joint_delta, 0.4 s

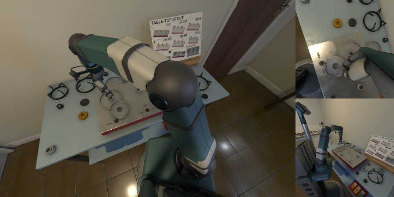R joints -60 25 78 85 0, 283 412 221, -35 -61 -71, 35 62 -70, 0, tips 13 50 120, 22 52 123, 4 53 123. Torso joints 479. Base. Camera 9 183 658, 54 8 -84, 14 -99 0

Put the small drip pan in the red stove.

R549499496507501500t502495503i499499502m500498502 B500500500
